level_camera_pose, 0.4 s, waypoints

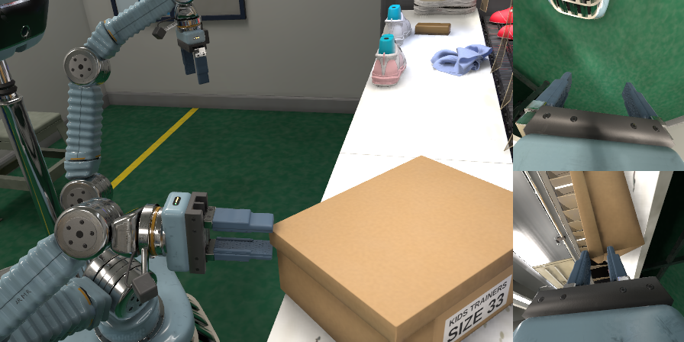R -28 374 496, 99 10 -8, -10 99 2, 32. L -204 404 1289, 0 100 0, -44 0 90, 94. Camera 1242, -5 49 87, 100 10 0
R493593374599510492490599502032 L449601572500600500456500590094

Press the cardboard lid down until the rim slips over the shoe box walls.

R489587374598516491484599503043
